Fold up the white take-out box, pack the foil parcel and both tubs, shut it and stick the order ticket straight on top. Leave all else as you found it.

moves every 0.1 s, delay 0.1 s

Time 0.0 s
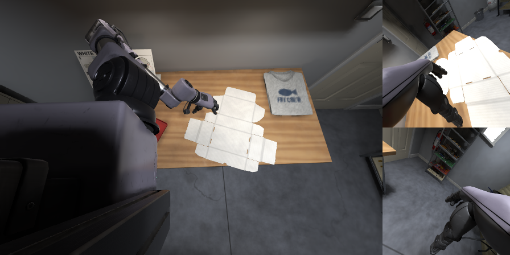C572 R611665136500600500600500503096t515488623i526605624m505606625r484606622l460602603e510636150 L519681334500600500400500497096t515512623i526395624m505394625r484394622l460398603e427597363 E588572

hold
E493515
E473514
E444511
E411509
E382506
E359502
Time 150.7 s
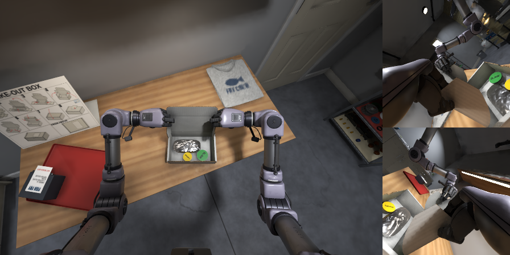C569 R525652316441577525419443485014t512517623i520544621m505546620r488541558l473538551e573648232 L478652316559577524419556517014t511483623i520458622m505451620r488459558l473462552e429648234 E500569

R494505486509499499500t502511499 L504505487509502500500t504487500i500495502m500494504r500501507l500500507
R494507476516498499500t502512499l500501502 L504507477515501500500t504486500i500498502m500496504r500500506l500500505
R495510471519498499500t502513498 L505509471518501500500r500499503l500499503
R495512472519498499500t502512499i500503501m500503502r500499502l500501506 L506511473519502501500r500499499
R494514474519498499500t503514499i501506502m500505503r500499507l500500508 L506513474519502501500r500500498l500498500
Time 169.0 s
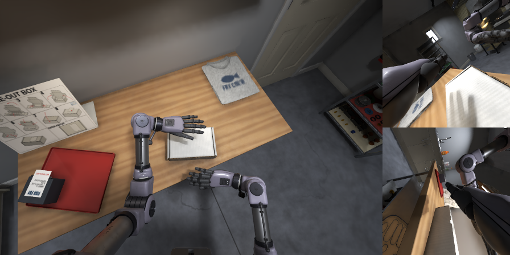C569 R518685267452567556412463469030t556604574i530643597m505654602r480644597l456622586e561645172 L494670311548588504412548502030t557396574i530357597m505347602r480356597l456378585e454649234 E500569

Lt501501500
hold
Lt500501500
L500500502t499500500
Lt499499500
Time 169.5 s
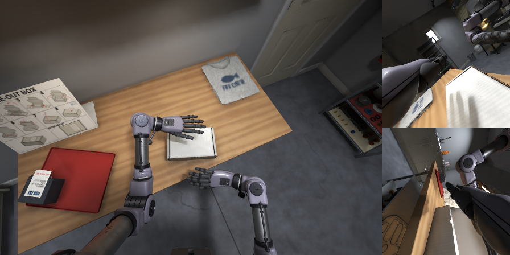C569 R518685267452567556412463469030t556604574i530643597m505654602r480644597l456622586e561645172 L494670311548587503412548502030t556397574i530357597m505347602r480356597l456378585e454649234 E500569

hold
hold
hold
Rt510492504i499495505m500497502r500499502 Lt501500500
Rt522467520i498488512m500487511r502481514l502493507
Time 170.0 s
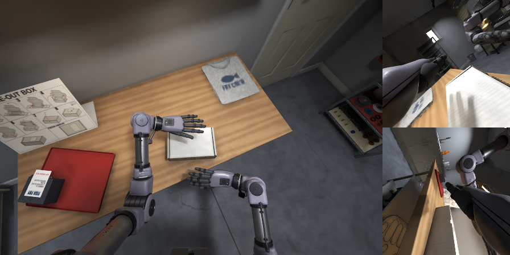C569 R518685267452567556412463469030t556604574i530643597m505654602r480644597l456622586e561645172 L494670311548587503412548502029t556396574i530357597m505347602r480356597l456378585e454648234 E500569

Rt514437538i497473522m500471519r507429520l509458519
Rt481414546i497473520m500465519r509401486l516424500
Rt442413531m500467513r506421452l515428471 Lt498499500
Rt445443513i498485507m500480505r502464450l508458459
Rt466470499
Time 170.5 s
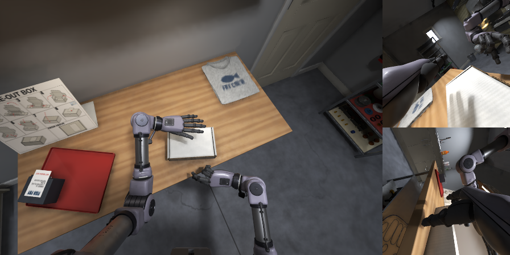C569 R518685267452567556412463469096t528498626i526611622m505609625r489540573l473539572e561645172 L494670311548587503412548502029t556396574i530357597m505347602r480356597l456378585e454649234 E500569

Rt487489497m500497500l500498492 Lt500500501
R499497502t495501500i499494502m500497500r500500498l500500494 L497500498t501501500
R498480512497498502500t497507501i499492501m500494500 L484499490503495503500
R497462525495495503500t499511501i499489501m500491500 L468498481506490506500t499499500
R496457536493493505500t500511500i499489500m500490500 L461497475507488507500
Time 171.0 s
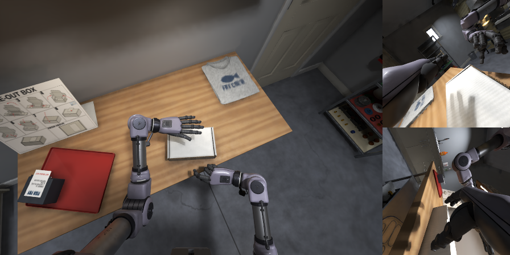C569 R518680271449568554414460469092t515494625i525599626m505603625r489540566l473538560e561646174 L490669309546589508411546499030t558397574i530357597m505347602r480356597l456378585e453649231 E500569

R495461543491492506500t500510500i499490500m500489500 L460497475508487507500t499500500
R494467549490491506500t500510500i499490500m500489500 L460497476508487507500
R494473553489490507500t500510500i499489500m500489500 L459497475508487507500
R493483556488490508500t500511500i499489500m500489500 L459497475507488507500
R493492557488490508500t500509500i500496500m500489500 L460498476507488507500t500499500
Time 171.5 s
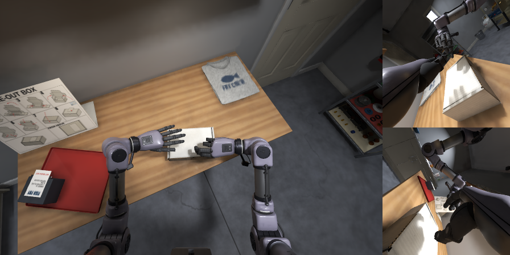C569 R514662297433568530426444464056t515512625i524580626m505584625r489540566l473537559e565652215 L466667296528591531408535482030t556397574i530357597m505347602r480356597l456378585e429651201 E500569

R493502558488490507500t500503500i500496500m500495500 L461498476507488507500
R493510555489490507500t500502500m500496500 L463498477507488506500
R495519545491492506500t500504499i500495499m500497499 L476498484505492504500
R496525533493495504500t500499500i500499500m500499500 L491500494
R498528526494496502500t500503500i500498500m500499500
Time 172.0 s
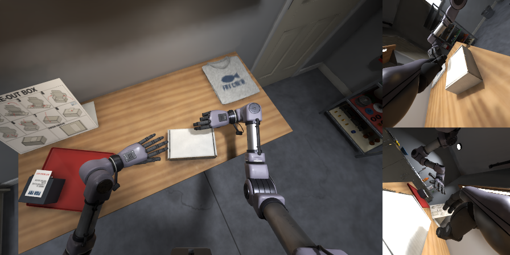C569 R511668321422562506440428464043t515518624i523575625m505576625r489540566l473537559e561641251 L451666287514589543409529470029t556396574i530357597m505347602r480356597l456378585e408641183 E500569

R498518517497497501500t500499500i500501500
R499508506499499500500
L500500499
hold
hold
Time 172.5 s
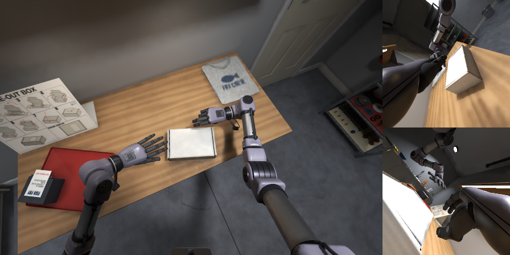C569 R510672325421562502442427465044t515517624i523576625m505576625r489540566l473537559e560635260 L451666287514589543409529470029t556396574i530357597m505347602r480356597l456378585e408641183 E500569

hold
hold
R500500501
hold
hold
hold
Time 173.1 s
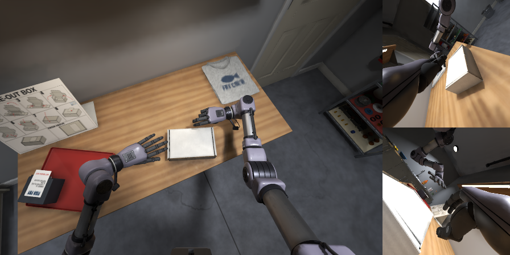C569 R510672325421562502441427465044t515517624i523576625m505576625r489540566l473537559e560635260 L451666287514589543409529470029t556396574i530357597m505347602r480356597l456378585e408641183 E500569

hold
B501503505
B503508513
B505514524
B507520535
B509526544
B510532553
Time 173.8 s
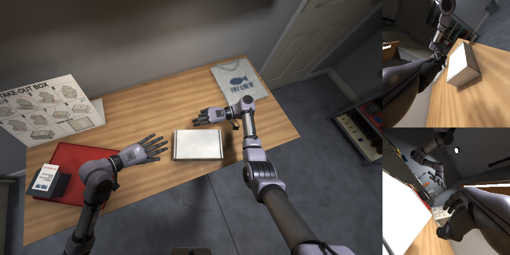C569 R510672325421562502442427465044t515517624i523576625m505576625r489540566l473537559e557635262 L451666287514589543409529470029t556396574i530357597m505347602r480356597l456378585e407641182 E500569

B512537562
B513541569
B514544574
B514547578
B514548581
